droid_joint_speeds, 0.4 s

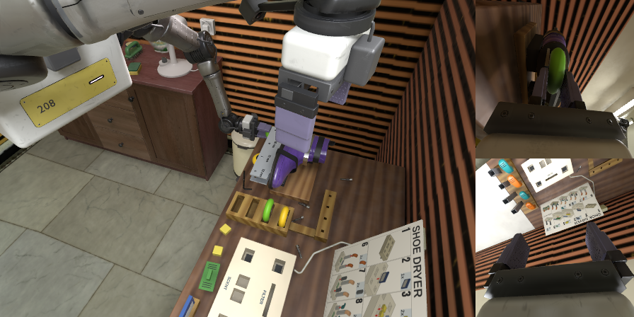R joints 117 -5 -108 42 -57 98 -135, 620 36 667, 0 0 -100, 0 100 0, 94. L joints -21 54 -41 70 -99 -68 79, 262 568 86, 97 24 0, 0 0 100, 24. Torso joints 562. Base. Camera 713 -239 878, -42 55 -72, 82 58 -3

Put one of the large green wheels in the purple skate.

[0.00, 0.00, 0.00, 0.00, 0.00, 0.00, 0.00, 0.00, -0.01, -0.01, 0.01, 0.01, 0.02, 0.01, -0.02, 0.58, 0.000, 0.000, 0.000, 0.000]
